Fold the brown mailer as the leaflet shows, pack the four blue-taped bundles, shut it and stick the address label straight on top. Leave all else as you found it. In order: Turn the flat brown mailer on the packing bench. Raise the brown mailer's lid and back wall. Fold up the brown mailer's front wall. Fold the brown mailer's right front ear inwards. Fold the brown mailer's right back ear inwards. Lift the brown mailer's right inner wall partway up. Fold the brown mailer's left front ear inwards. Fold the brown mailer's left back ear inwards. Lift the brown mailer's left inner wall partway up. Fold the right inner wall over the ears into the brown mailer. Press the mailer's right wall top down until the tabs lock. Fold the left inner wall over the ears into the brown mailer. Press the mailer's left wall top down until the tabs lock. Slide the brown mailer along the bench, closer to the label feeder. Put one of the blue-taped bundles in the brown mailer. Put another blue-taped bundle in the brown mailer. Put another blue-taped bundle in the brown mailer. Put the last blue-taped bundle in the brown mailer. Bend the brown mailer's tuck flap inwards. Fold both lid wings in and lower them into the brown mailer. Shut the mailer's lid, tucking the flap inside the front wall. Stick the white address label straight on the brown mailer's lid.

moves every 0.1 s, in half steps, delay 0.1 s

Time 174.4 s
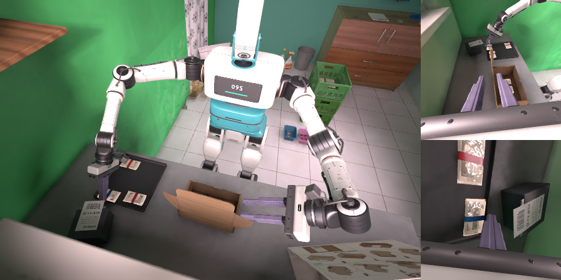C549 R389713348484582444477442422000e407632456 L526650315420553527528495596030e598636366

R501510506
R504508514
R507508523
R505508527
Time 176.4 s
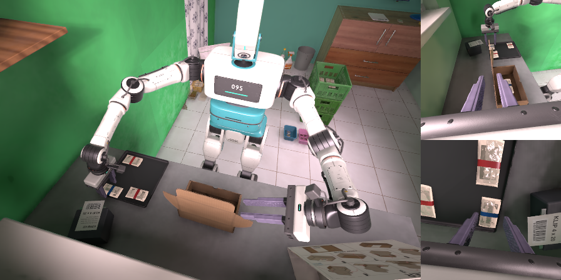C549 R392710361483598506481503402061e424630428 L526650315420553527528495596030e598636366

R481498505525438504460
R478498508525438504460
R478498508523436503471
R478496508523436506500
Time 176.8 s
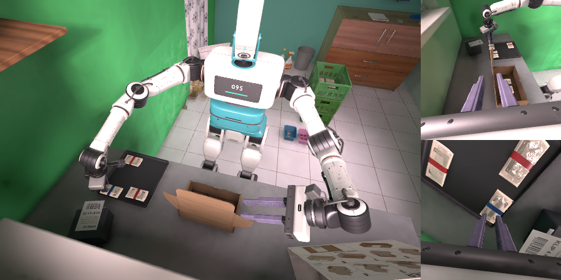C549 R388709363475596514528521406021e428632424 L526650315420553527528495596030e598636366

R479498507523436506500
R481498505525436504500
R479496507525436504500
R479496507522438505500
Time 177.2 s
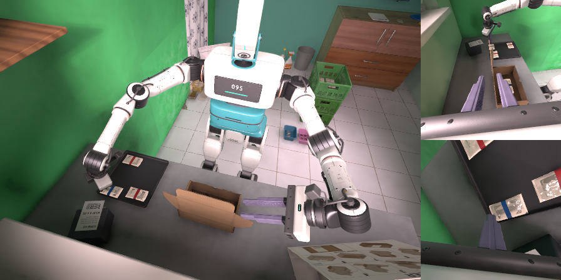C549 R383709364464592516567538436000e428632424 L526650315420553527528495596030e598636366

R480500509522440505500
R481504508522444505500
R488514503516462502500
R494526501507482501500
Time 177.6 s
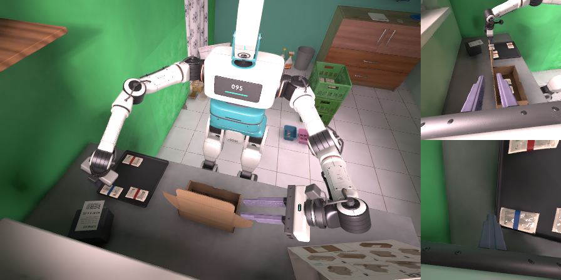C549 R379710366455588514584547472000e424630427 L526650315419553527528495596030e598636366

R499526502503494500500
R500518500
R501510498
R503506500
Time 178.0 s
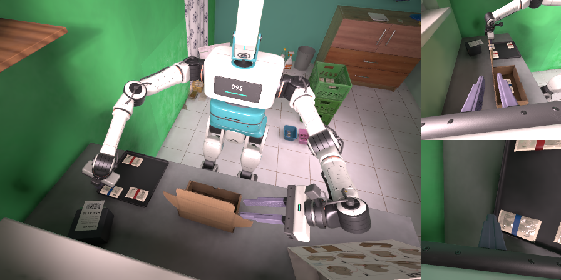C549 R379714366455588514585547475000e425632427 L526650315420553527528495596030e598636366

R506506499
R507508498
R510508497
R512506497
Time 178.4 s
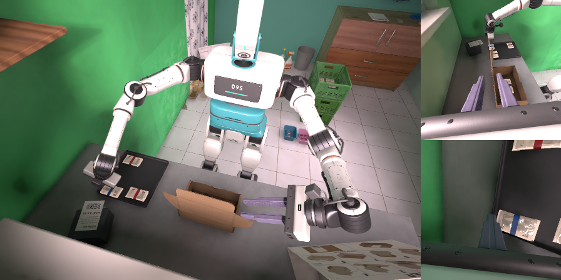C549 R380714365455588514584547475000e425633426 L526650315419553527528495596030e598636366

R512484497497498495500
R511462496490498490500
R519468495482498481500
R532488492475496473540
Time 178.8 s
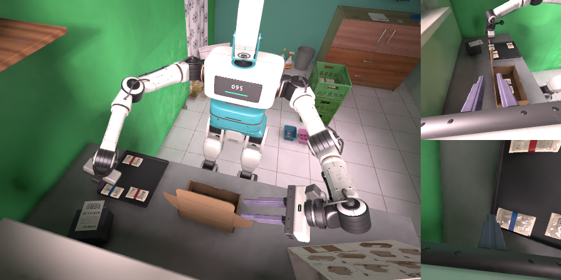C549 R384709364462592506588539473000e420628432 L526650315419553527528495596030e598636366

R537496489472496468540
R539498490470496466540
R539496490470496466540
R536496490472496470540
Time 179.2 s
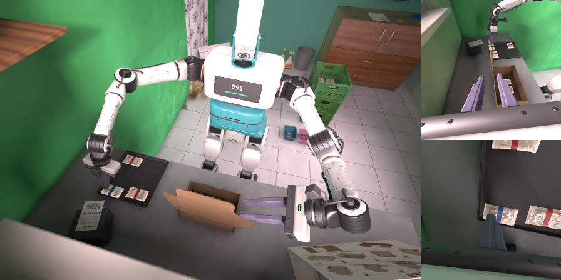C549 R392709362485598484595510471015e411628446 L526650315419553527528495596030e598636366

R521498493484498482540
R507500498495498493540
R501500498500500500540
R499502502502500501528
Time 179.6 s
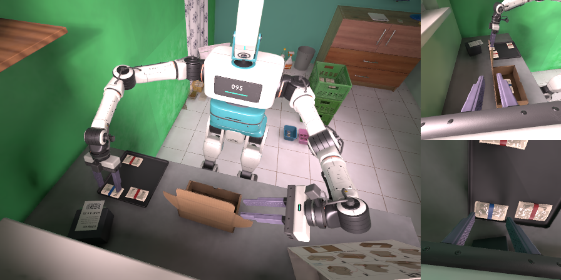C549 R395708361493597477596500472095e409629450 L526650315420553527528495596030e598636366

hold
hold
hold
R500512500500500500497
R500524497
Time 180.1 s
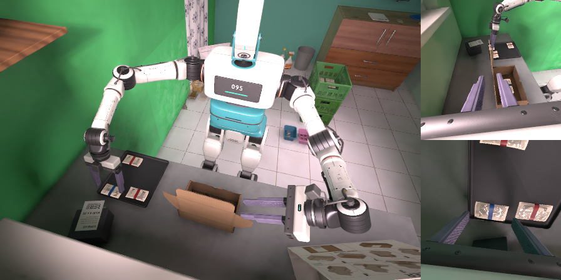C549 R395708361493597477596500472104e409629450 L526650315420553527528495596030e598636366

R500526497
R500520497498502499500
R500518500
R500518500500500500497
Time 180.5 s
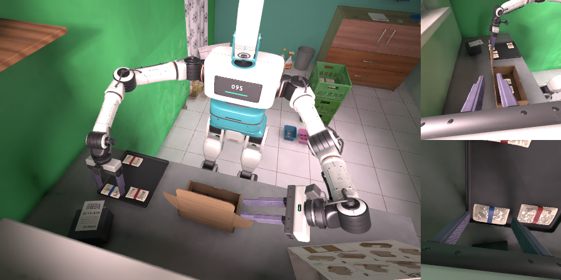C549 R395714361493597477596500471101e410631449 L526650315420553527528495596030e598636366

R500516500
R502518501501500498497
hold
R500500500498500499497
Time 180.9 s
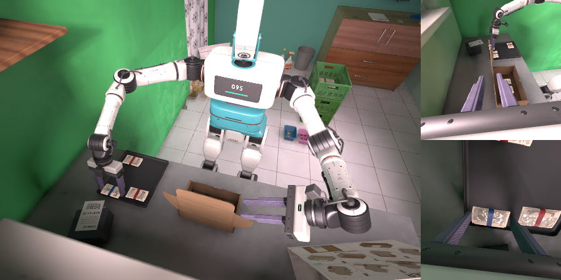C549 R395717361493597477596500471095e410632448 L526650314420553527528495596030e598637366

hold
R500500500500500500497
hold
R500498500500500500497
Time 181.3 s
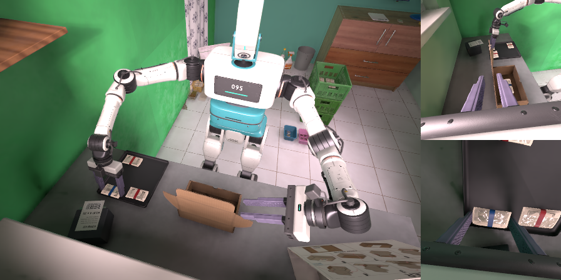C549 R395716361493597477596500471089e410632449 L526650315420553527528495596030e598636366

hold
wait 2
R503474502
R510450503
R533446503
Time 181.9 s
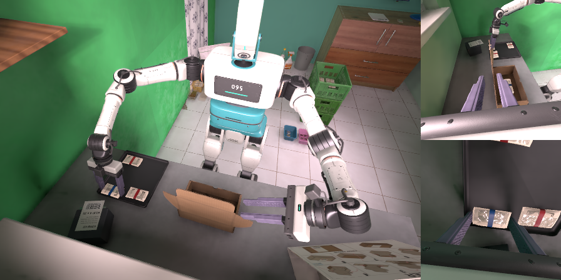C549 R395713361493597477596500471088e409630450 L526650315420553527528495596030e598636366

R556458503
R578466501
R595472499e505474497
R602474499e510472487
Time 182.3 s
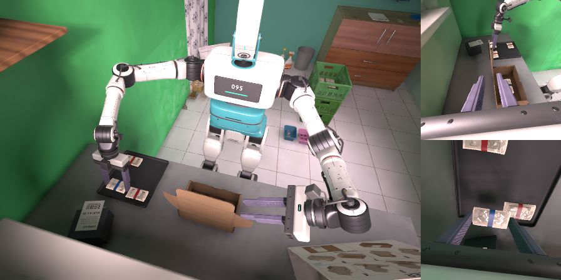C549 R409704362493597477596500471088e409625451 L526650315420553527528495596030e598636366

R604474501
R603474502
R602476499
R602476499
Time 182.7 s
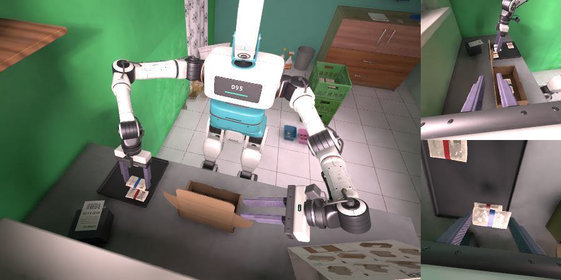C549 R432698362493597477596500471088e412620446 L526650315420553527528495596030e598636366

R601476498
R601480491e536478452
R600486483e543478445
R600492474e553482440
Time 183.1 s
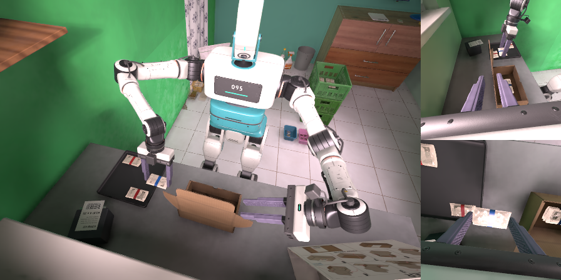C549 R455694360493597477596500471088e420615436 L526650315420553527528495596030e598636366

R600496467
R601496465
R600498467
R599498466
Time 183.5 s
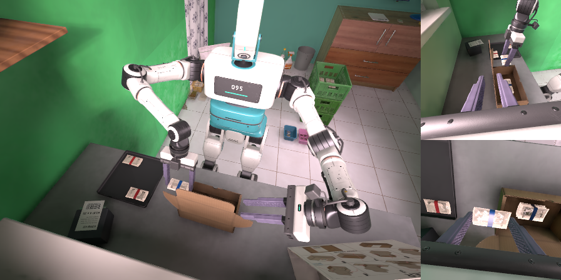C549 R477693353493597477596500471088e434614422 L526650315420553527528495596030e598637366

R597500467
R592506468
R579516471
R552544480
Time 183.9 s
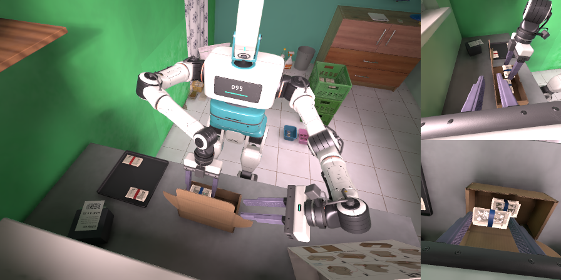C549 R498694346493597478596500471088e451616412 L526650315420553527528495596030e598637366

R526564487e526528483
R508562493
R501544498
R500524500
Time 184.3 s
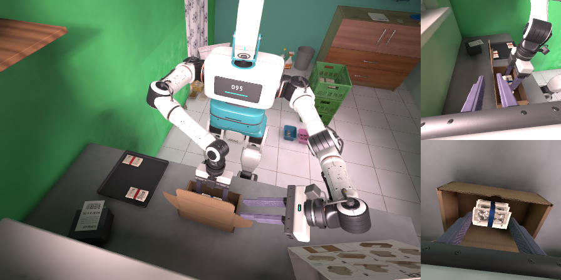C549 R503706344493597477596500471088e455622409 L526650315420553527528495596030e598637366

R499510502500498500516
hold
R498500499500500500500
hold
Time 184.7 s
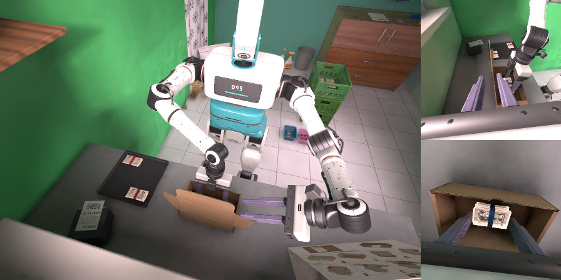C549 R503708344493597477596500472104e455623409 L526650315420553527528495596030e598637366

hold
hold
R502468504 L503498512489500501500
R501436506500502500500 L507498526479500504500
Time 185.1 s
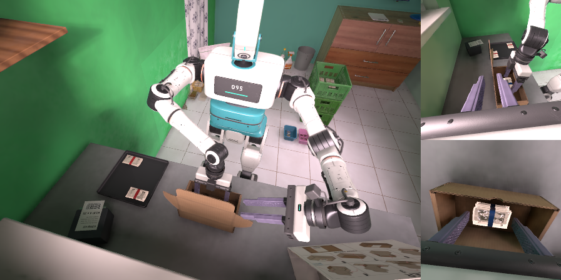C549 R503706344493597477596500472104e455622409 L526650315419554525528498596030e601639367

R494436508501516496500 L510500523485500503500
R485458509501534488472
R475476509504550482500 L497500500
R473486512505562478500 L499500502500502500500
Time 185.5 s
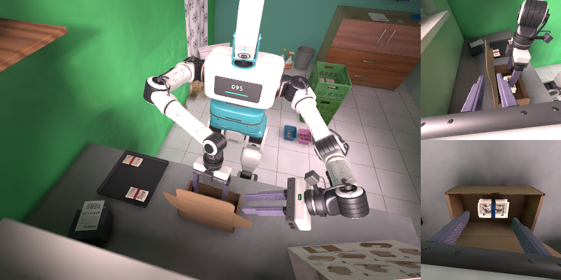C549 R500695346496598479586493450104e450617412 L527650318419554521528505596030e608645368

R470492512505566478500
R469494514505568478500 L500500500
R470494512506568477500e463496521
R470492512504568475500e461494523 L497502500
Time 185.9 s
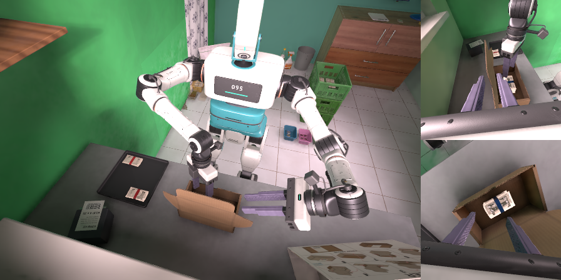C549 R494693348504599483547484414076e442617416 L527650318419554522529505596030e607644368

R469494511503568477500e459498526 L483512505
R466496511506566477500e460500527 L467522510
R458502515511564473500e453508534 L459528511
R449510516515558468500 L456528511500500500470
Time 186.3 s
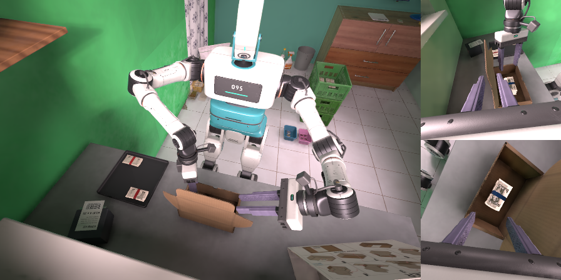C549 R486693351514598484496484401076e433617423 L521654320419554522529505596030e606648368

R454526512518542471500 L456528511
R463538509520526478500 L460528509
R481540505514512486500 L475518506
R494534501
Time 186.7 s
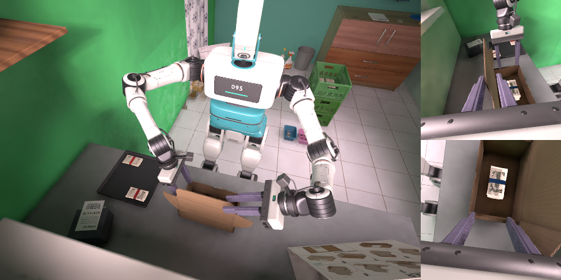C549 R478699353529595491471500404076e426625426 L513659322419554522529505596006e603651368

R499522502
R499524502 L501500498499500502500
R499524502502500504500 L500500500485500506500
L502502504467500510500
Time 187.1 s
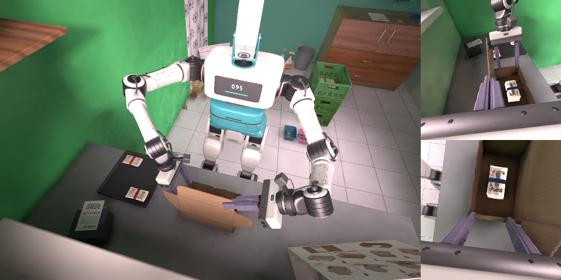C549 R478699353529595491471500404076e426625426 L513659323418554519529510595001e605653369

L502504507452500516500
L504506508441500520500
L503510510435500520500
L504512508435500520500
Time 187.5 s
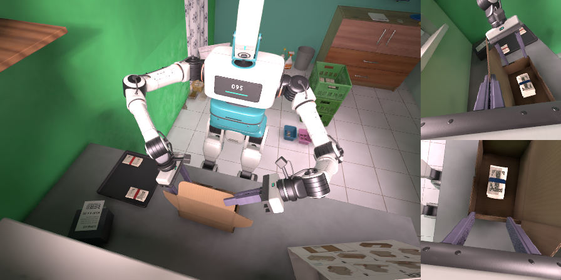C549 R478699353529595491471500404076e426625426 L514660326411546498525551582001e619664376

L502514507435500520500e547564553
L502514504441500517524
L499504494489500504500
L495492483546500488500
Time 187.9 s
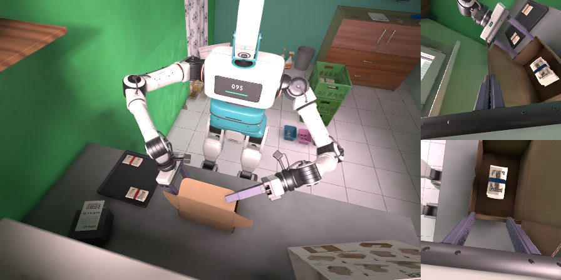C549 R478699353529595491471500404076e426625426 L515662328407535485519577561001e626673384

L493488477575500480500
R496520502 L495490481575500480500
R496498502 L501494498541500487500
R497472500 L510496513504500498500
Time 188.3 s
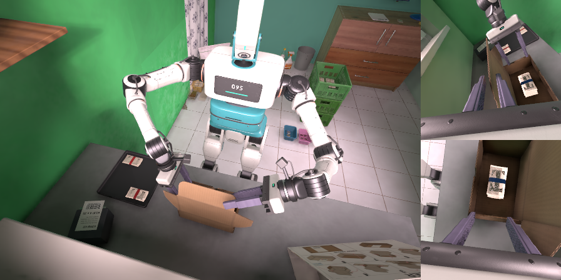C549 R477699353529596492471500404076e426625426 L514660325413550505527538589025e615661373

R498440499499500504500 L540482511490498503500
R497424498501500508460 L567464502494498501500
R491422495504500511460 L567466497500498490500
R486422492504500514460 L553480491503494477500
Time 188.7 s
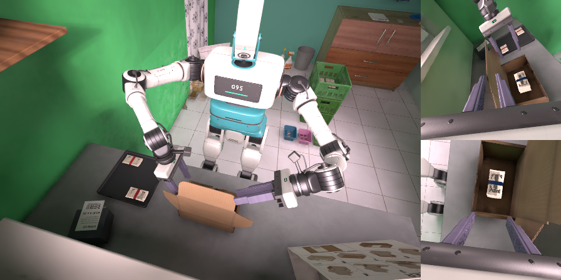C549 R476684353524597493471500404063e429617426 L525654326414552502527540588025e623658375

R481426492505502517462 L536496487504490462500
R482432491503508515500 L522508485506486451500
R482450488503516512500 L512516482508484445500
R480468484503524510500e525472494 L508520481507482442500
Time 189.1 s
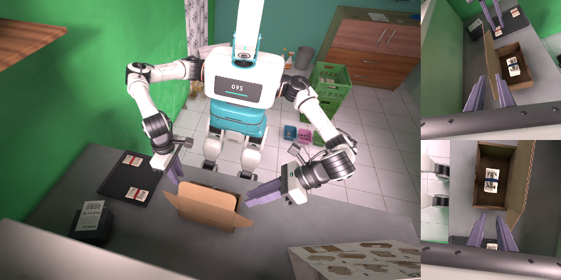C549 R472670351513599495465499406025e435609423 L531655322437578498529526592025e617644370

R478480480499530507500 L508522481506482441500
R479484478499532507500 L508526483506482441500
R476494469498526506500 L504542488506484444500e414442493
R479502458498520506500 L503556492505484448500e422450499
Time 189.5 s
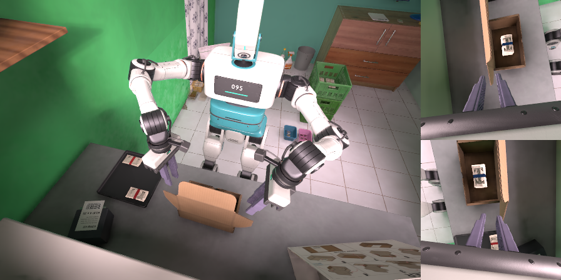C549 R467666345506600492445497416025e440606421 L533662319477597497525509596025e598630366

R486506469 L505538494503490467500e449468503
L502512497
L500502500498500499500
hold
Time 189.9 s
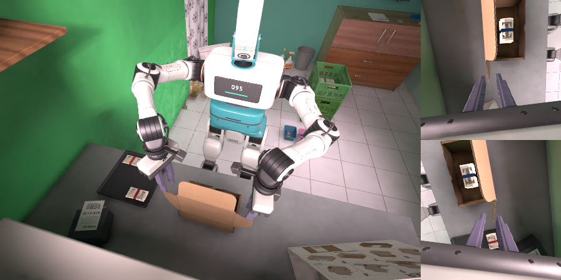C549 R466667341504600492442496419025e443607419 L533666318492600498521504598025e592625367

R498502499 L498502499500500500500
R500514487507496498500 L493516492506504499500
R502530478511492496500 L486532486512508497500
R504546482510492497500 L487548487510506497500
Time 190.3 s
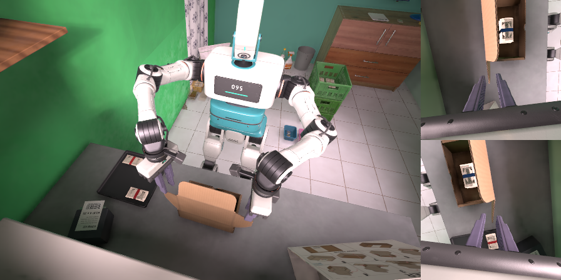C549 R466670339506600496444500417025e448611415 L532670317493600502524499597025e586625367

R499552492506496499474 L492550497504502498474
R501534498500504500500 L499534502500496500500
R503512502500512500500 L500512503500488500500
R505502509500530500500 L503500510498466499500
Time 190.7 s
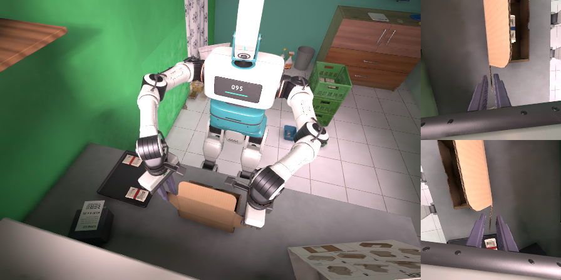C549 R466677338506600499442503419025e449615413 L531677316494600504521497598002e585629367

R511500511499546502500 L501498518498444499500
R513498513499554502500 L501498521498434499500
R514498511499558502500 L498498522498432499500
R514498511499558502500 L494500521498432499500
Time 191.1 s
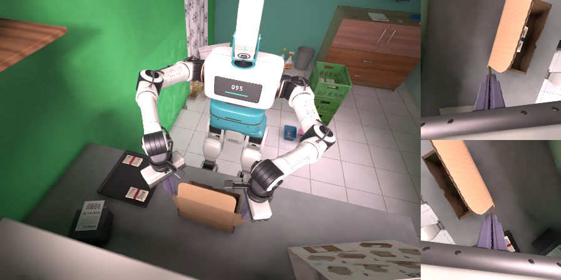C549 R469677341504600496415501447001e445612416 L531677321493600499475499597001e592631366

R515498510499558502500e498478509 L491500521498432499500
R517500508499558502500e504476508 L491500521498432499500
R518500506496558502500 L489500520497432500500
R518500504496558502500 L486500517499432502500e504490501
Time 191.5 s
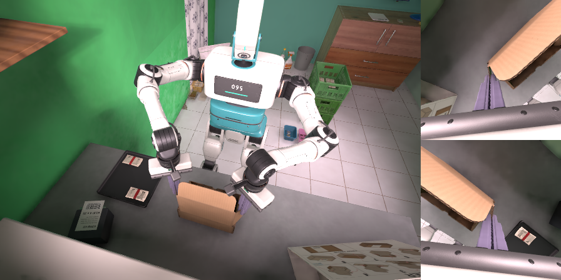C549 R473678343501600492401500488001e445607418 L529677325495600494431501572001e594633366

R516500502497558500500 L485500516499432502500
R517500501494558501500 L484502513498432503500
R516502502493554502500 L484502513495434503500
R511504509488536503500 L493504515489456504500
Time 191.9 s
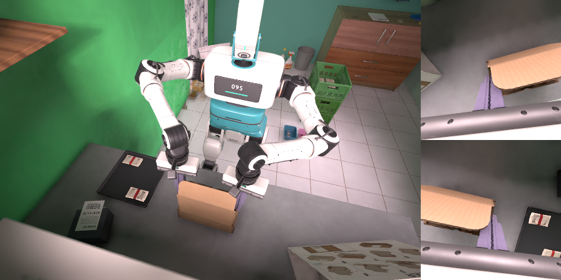C549 R477678343497599489405500530001e447604418 L525678328497599489404500529001e593631366

R505508517478514505500 L504508518481484508500
R504512524469504511500 L510514523471496510500
R505516527462502513500 L512518527464498510500
R503522528459502513500 L512524527460498512500
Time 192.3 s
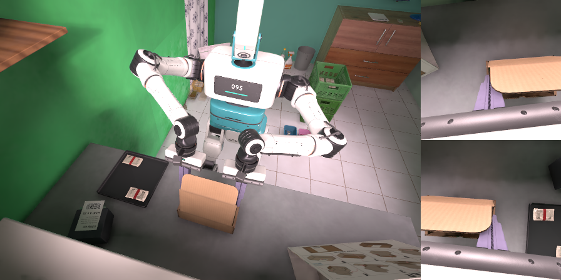C549 R479681347490594468406502535001e441596426 L526680333491594467403498523001e605635367

R503524528460500515500e495472529 L513526526460498512500
R503528525462500513500e495496509 L513530523463498511500
R501530524462502513500e495516491 L512532520463498511512
R501532521462504513500e501530476 L509534517461498510500
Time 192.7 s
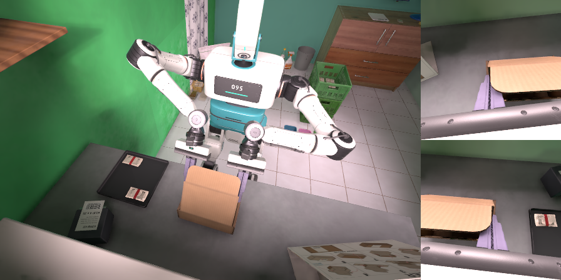C549 R480686353482578440406504534001e440594429 L527686338482577439403496524001e614641369

R502532517462502513500e513540464 L510536516461498510500
R500526510470502509500e516536464 L508528509470498509500
R503516505478500505500e515528471 L502518507479500507500
R502514504483500505500 L501516506485500503500
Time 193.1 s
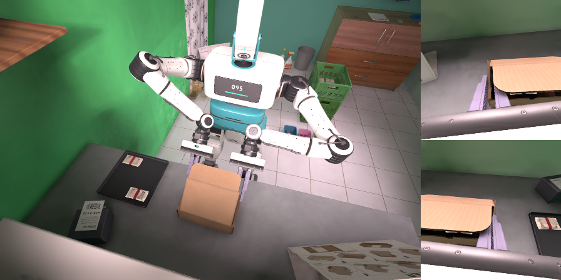C549 R481692356476559423406505533001e443602422 L529692341477559423403495525013e616649370

R502514504485500503500 L494516511486502504500e484488495
R502514504485500503500 L497512508485500506500e469424481
R502508504490500503500 L510496516493500502500e476416486
R502504501 L521482532505500497500e498448496
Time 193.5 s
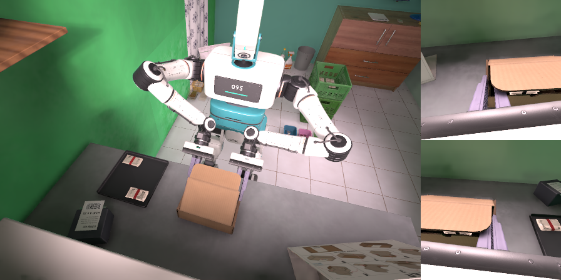C549 R481695356474550418406506533001e446607418 L529693343475551418404494526013e612639368

Re500500500 L533482529515498494500e528470507
L545484510518498494500e554472515
L541490484525500491500e562464521
L524492463531502489500
